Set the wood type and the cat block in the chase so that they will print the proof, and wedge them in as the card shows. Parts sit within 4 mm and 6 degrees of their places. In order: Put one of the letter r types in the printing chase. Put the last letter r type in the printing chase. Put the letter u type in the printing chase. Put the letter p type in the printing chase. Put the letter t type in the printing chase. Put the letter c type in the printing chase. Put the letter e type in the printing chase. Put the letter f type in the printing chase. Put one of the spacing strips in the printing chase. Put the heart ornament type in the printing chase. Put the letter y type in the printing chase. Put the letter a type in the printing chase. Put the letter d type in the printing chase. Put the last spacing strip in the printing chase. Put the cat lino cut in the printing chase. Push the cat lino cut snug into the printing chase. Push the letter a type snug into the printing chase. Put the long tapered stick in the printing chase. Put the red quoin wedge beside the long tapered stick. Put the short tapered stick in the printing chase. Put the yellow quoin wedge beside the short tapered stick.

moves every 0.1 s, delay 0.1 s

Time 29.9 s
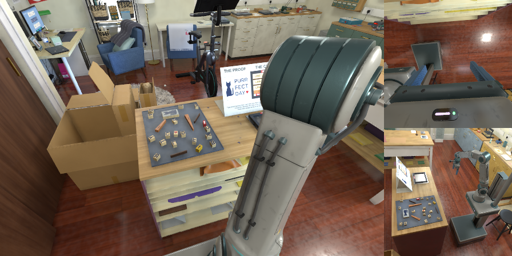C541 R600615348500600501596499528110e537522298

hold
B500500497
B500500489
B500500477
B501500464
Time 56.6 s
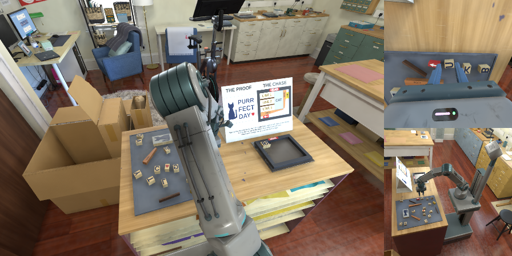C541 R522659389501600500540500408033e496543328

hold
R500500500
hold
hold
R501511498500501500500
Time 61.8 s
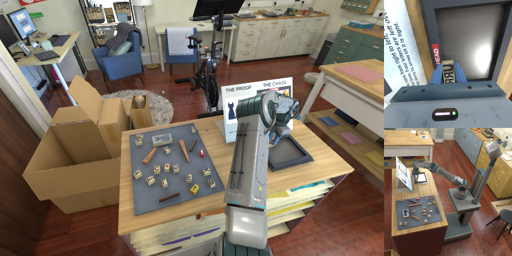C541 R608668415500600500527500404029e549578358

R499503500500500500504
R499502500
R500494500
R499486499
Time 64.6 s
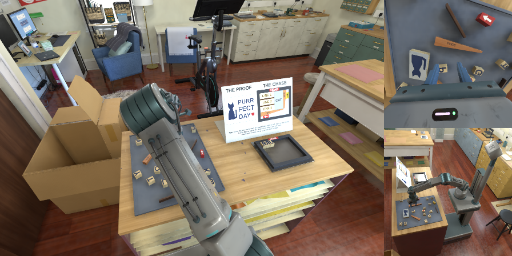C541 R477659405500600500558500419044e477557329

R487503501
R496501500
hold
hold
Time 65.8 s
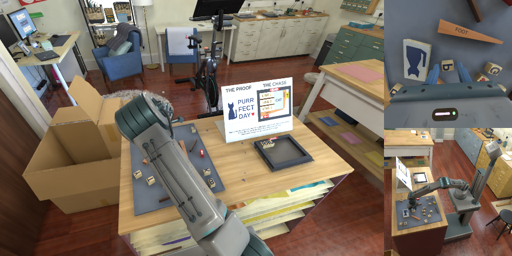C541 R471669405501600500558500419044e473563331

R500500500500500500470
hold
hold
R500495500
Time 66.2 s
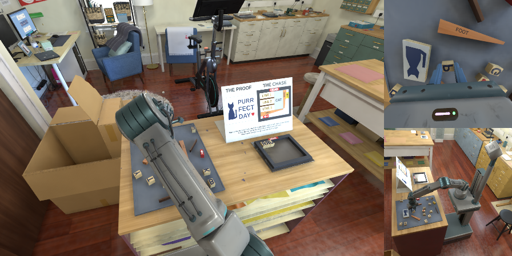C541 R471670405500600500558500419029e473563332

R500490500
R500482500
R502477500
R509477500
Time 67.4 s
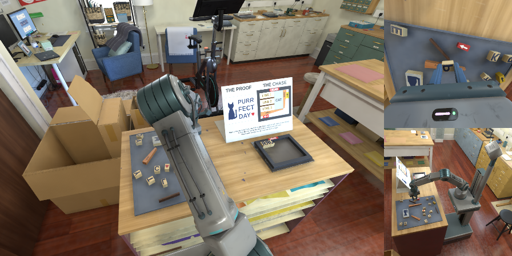C541 R504657404500600500551500414029e488551332

R568500502500505500500
R568500504500506499500
R567500504500506499500
R567500505500505500500
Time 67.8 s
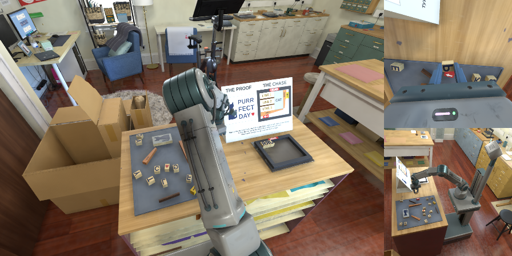C541 R532657405500600500544500410029e501550338

R567500507500505500500e533511519
R568500508500505500500e534514519
R566500509500505500500e536516518
R567500510501505500500e539518517
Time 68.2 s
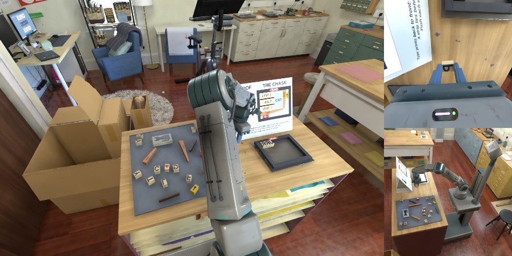C541 R560657407500600499537499407029e515555346

R567500511501505500500
R567501511500505500500
R566502511500505500500
R562504511
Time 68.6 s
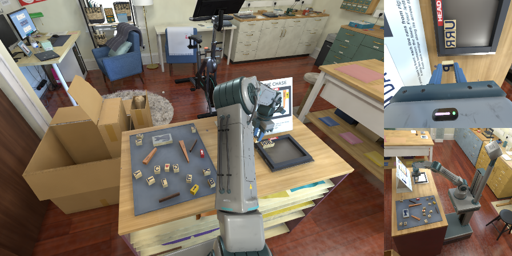C541 R584657411500600500531500405029e533563353

R555504511501502499500
R542504508
R528504505
R513502503
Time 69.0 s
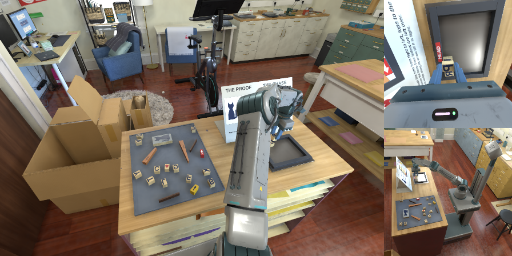C541 R610658415500600499527499404029e550575356

R504501501500500500500
hold
hold
hold
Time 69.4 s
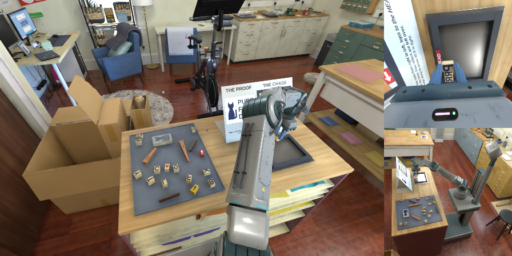C541 R614659416500600500527500404029e553578357

R501507500
R503514500
R503518500
R501516501
R498513501
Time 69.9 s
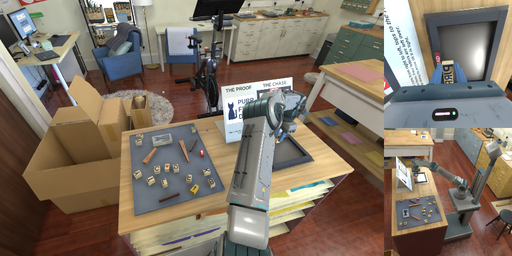C541 R615664416500600500527499404029e554580357

R496511500
R495509500
R496506501
R497503501
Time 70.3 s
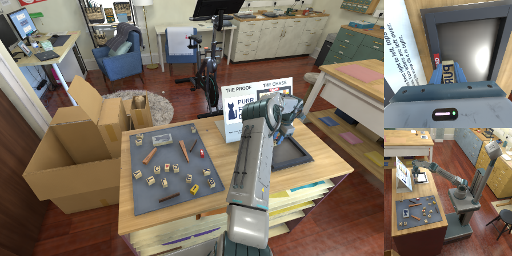C541 R614668416500600500527500404029e554582358

R499502500500500500510
R499502500500500500504
R500500500
R500494499
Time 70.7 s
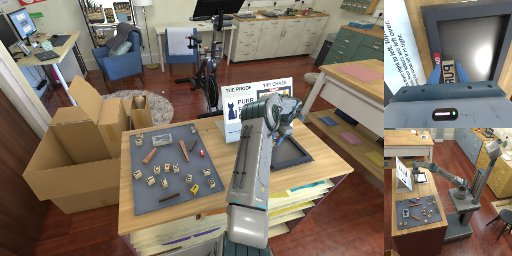C541 R613669417500600500527500404033e553582358

R499486499
R492479497500497500500e490485497
R483476494500493500500e481477495
R468478489500488500500e471467492
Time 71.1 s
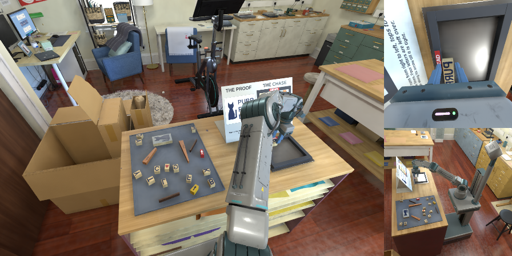C541 R612665416500600500528500404033e552579358

R455482484500483500504e464461488
R445489480500479500500e460460484
R440495479500477500504
R439499478499476501500
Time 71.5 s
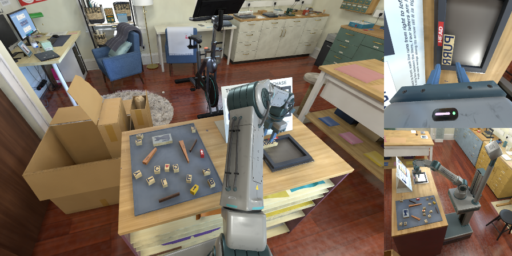C541 R595657410500600500549500413037e538564353

R439500477499476501503
R439500477500476500500
R438499478500476500500
R438499478499476500500
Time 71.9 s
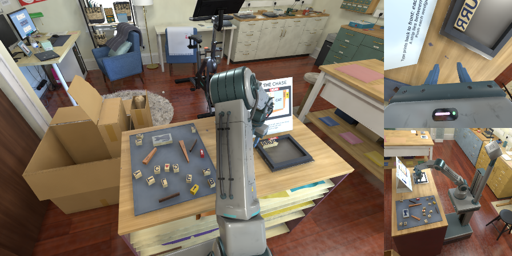C541 R570657401500600501575500434044e525550343

R439500478499477500500
R439500478500477500500e475482476
R439499478500476500500e476484476
R439499478499476500500e479486476
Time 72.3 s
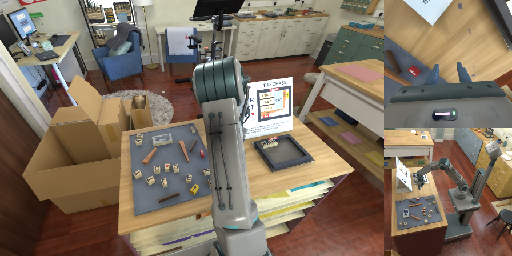C541 R544657392500600500593500463044e514541333

R439500477499476501500e481488477
R439500477499476501500
R439500478500477500500
R439500478500477500500
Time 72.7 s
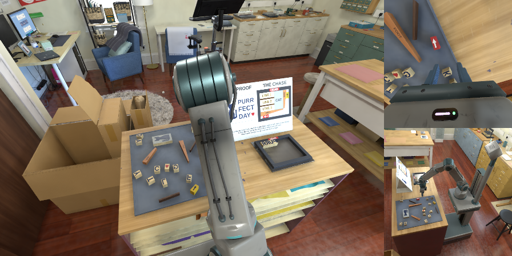C541 R519657383500600500600500497044e506536323

R439500478500476500500
R439500478500476501500
R438500477500476501500
R439501477499478500500
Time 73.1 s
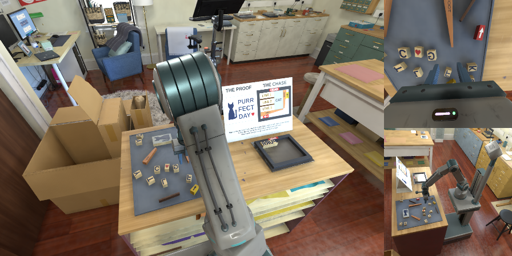C541 R493657374500600500595500531044e499534316

R439502478499480500500
R443504480500485500500
R449505482500490500500
R462506485
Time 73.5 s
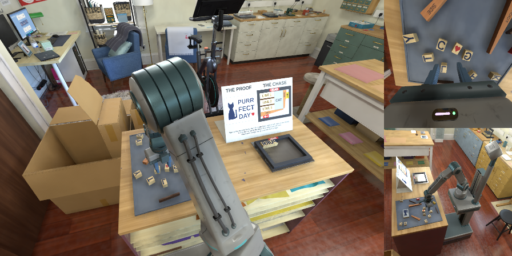C541 R469658366500600500583500556044e491535311

R474506490500499501500
R487504495500500501500
hold
hold
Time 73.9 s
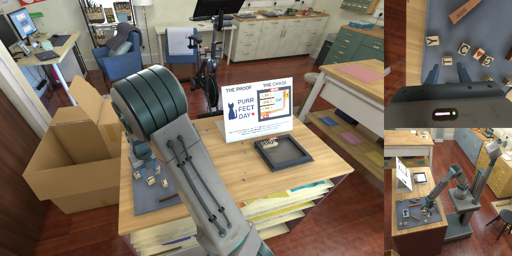C541 R457660361500600500580500559044e485537310

hold
hold
R501511500500503500500
R501522499500505500500
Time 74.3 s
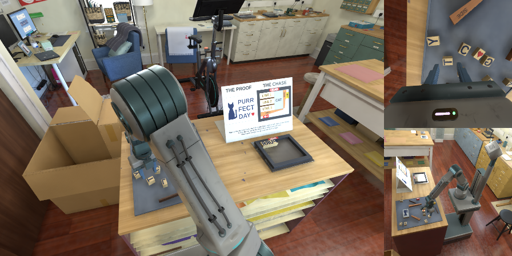C541 R457660361500600500580500559044e485537310

R500525499e486513508
R500520499
R500513499
R500509500
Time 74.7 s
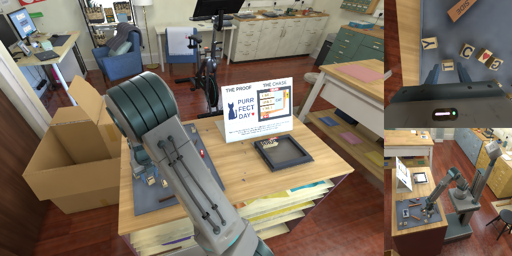C541 R457668361500600500583500556044e481541312

hold
R500502500500500500460
R501501500500500500460
R501500500500500500460
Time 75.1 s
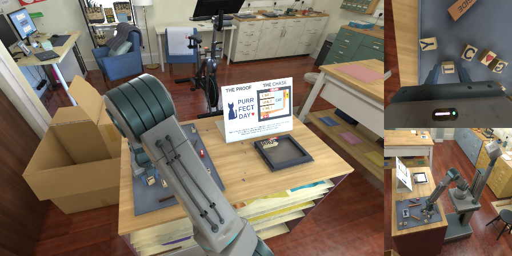C541 R456671361500600500583500556042e480543314

R500500500500500500490
R500499500500500500490
R500495500500500500490
R500490500
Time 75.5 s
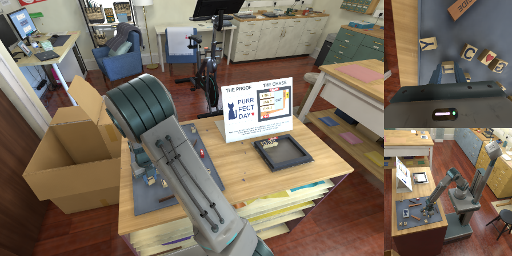C541 R457671361500600500583500556029e480543314

R500482500
R502477500500501500500
R508478502500504500500
R518482505500507500500
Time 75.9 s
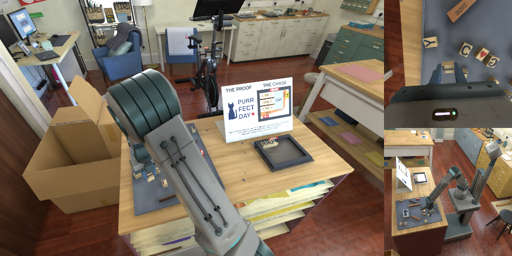C541 R457665361500600500583500555029e482539311

R532487510500513500500
R545490513500518500500
R555494516500523500500
R560498517500525499500
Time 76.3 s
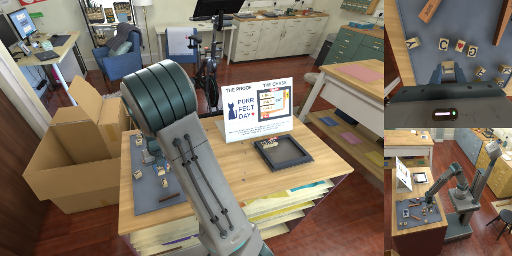C541 R469659364500600500591500541029e489535310

R562500518500525499500
R562500518500525500500
R562500518500526500500
R562500518500526500500
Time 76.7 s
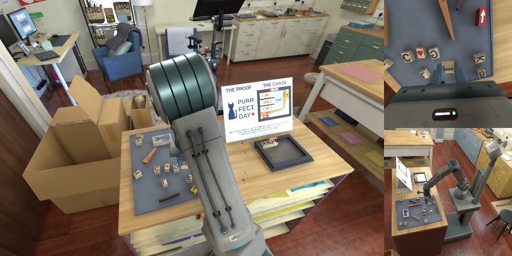C541 R494658371500600500600500506029e498534314

R561500518500525499500e513505517
R562500518500525499500e513507518
R561500518500526499500e515508520
R562500518500526500500e518510522
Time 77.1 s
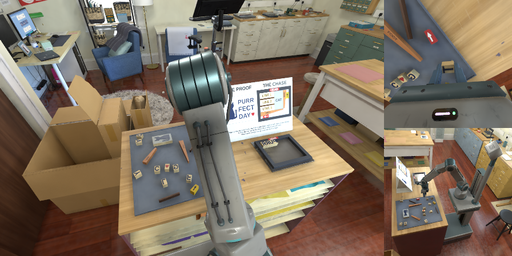C541 R523658379500600500594500465029e504535321

R562500518500525500500e518511523
R562500517500525500500e519514524
R562500518501525499500
R561500518501525499500
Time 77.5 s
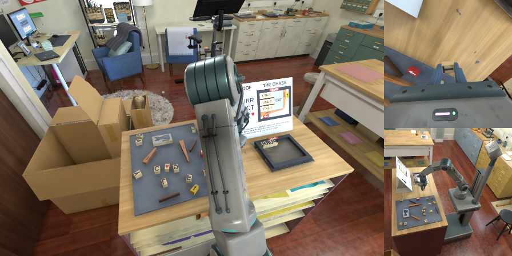C541 R548658386500600499575500434029e512540331

R561500518500525500500
R562500518500526500500
R562501517500524500500
R561502517501521499500
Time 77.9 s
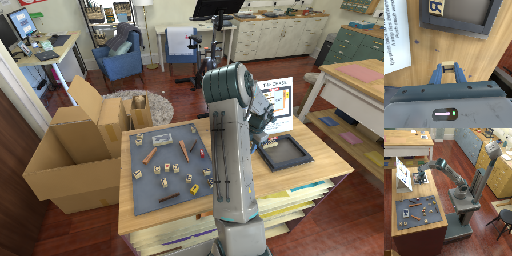C541 R573658393500600499546500411029e522548341

R557503516501516499500
R551504515500511500500
R539504511500505500500
R526504508e516516509
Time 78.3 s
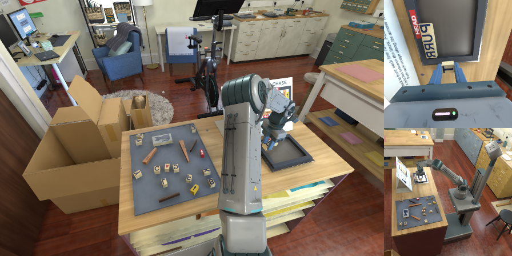C541 R596660400500600499527499404029e535559350

R512502504
hold
hold
hold
hold
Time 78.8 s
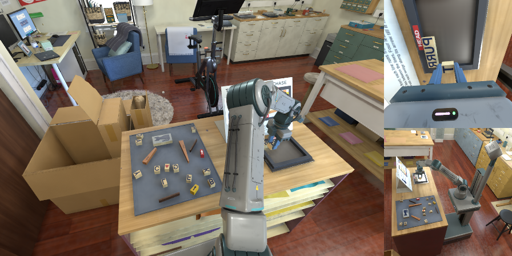C541 R601660401500600500527500404029e539563352

R500508500
R500515499
R500518499
R500516500
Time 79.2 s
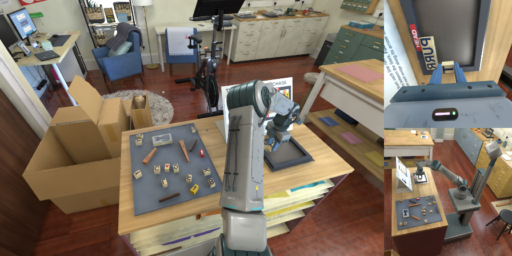C541 R601664401500600500527500404029e540564353

R499514500
R498512500
R497508500
R497505500
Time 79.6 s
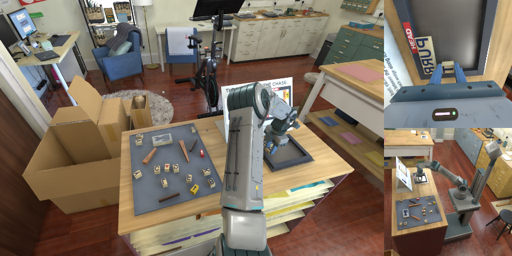C541 R600670401500600500527500404029e540567354

R499503500
R500502500500500500510
R500502499500500500504
R500501500
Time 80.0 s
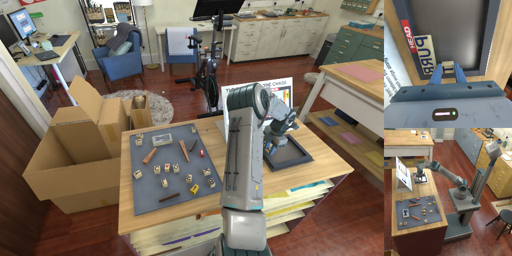C541 R600671401500600500527500404039e540567355

R500495500
R500489500
R500483500
R499479500
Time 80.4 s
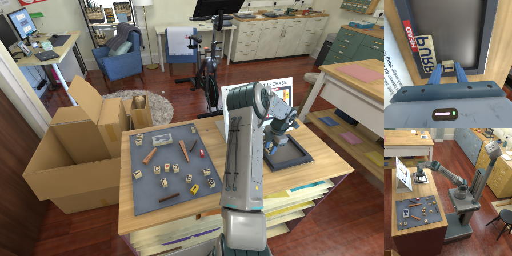C541 R600668401500600500527500404033e540567354

R491477498
R481479496500501500500
R465483494500502500500
R453487491500502500504
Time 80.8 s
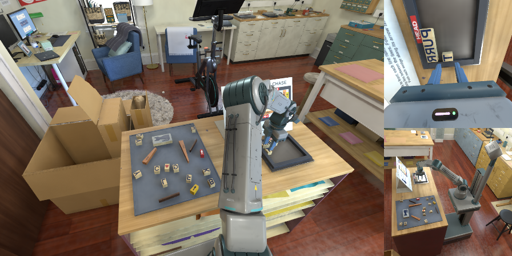C541 R595660400500600500526500404033e536561351

R443492489500502500500e459479484
R438497488500502500503
R435500488499502500500
R435500487499503500504
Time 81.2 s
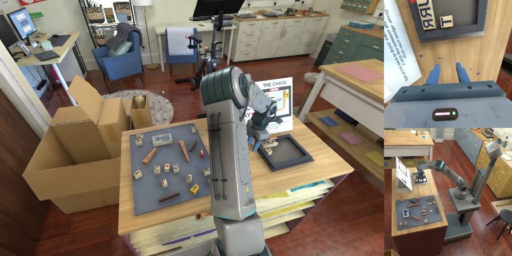C541 R574657396500600501524501403040e521552344

R435499487
R435499487500502500500
R435500488500502500500
R435500487500503500500e464493477
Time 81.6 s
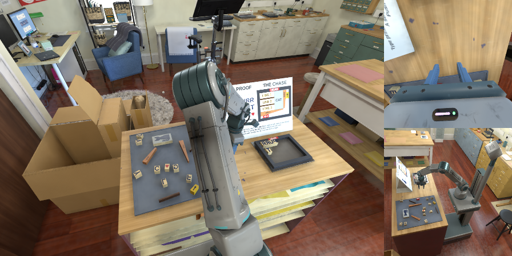C541 R544657390500600500520500402044e506545335

R435500487500503500500e465495476
R436500487500502500500e467496476
R436500488500502500500
R436500488500503500500
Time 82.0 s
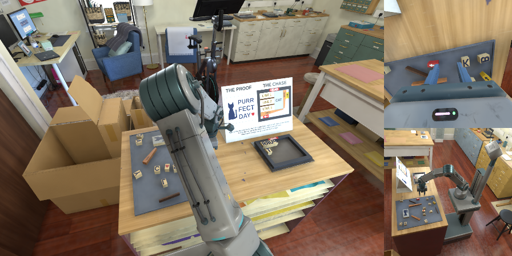C541 R517658385500600500517500401044e492543325

R435500487
R435500487499502500500
R435501488500502501500
R436503488500503501500
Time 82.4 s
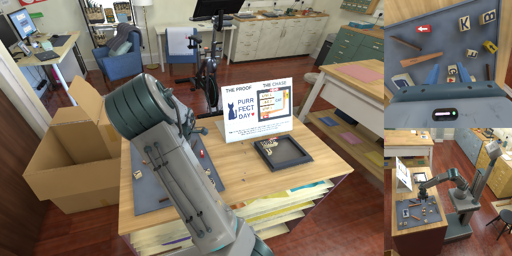C541 R490658381501600500513500401044e480543315

R440504488
R446505489500502500500e475513483
R459506492
R473506494500501500500
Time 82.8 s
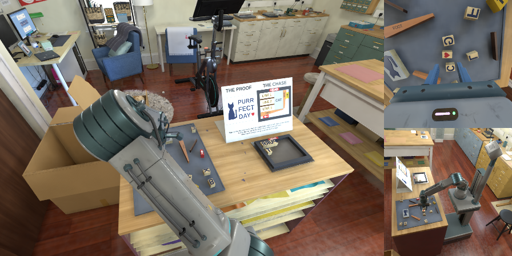C541 R467659376500600500510500400044e470546307

R487503498
hold
R500500500
hold
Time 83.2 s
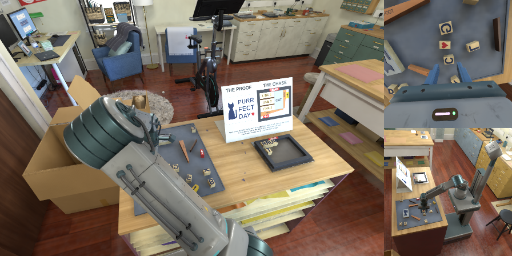C541 R462660375500600500509500400044e466549305

hold
hold
R501511499500499500500
R502522498
R502526498500499500500
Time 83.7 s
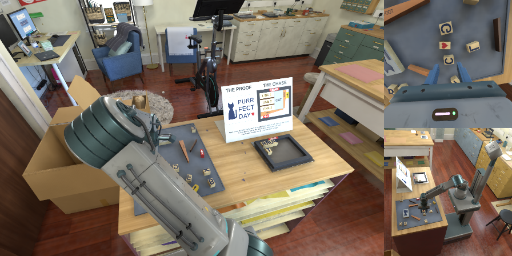C541 R462662375500600500510500400044e466549306

R501520499
R501513499
R500509500
R500505500
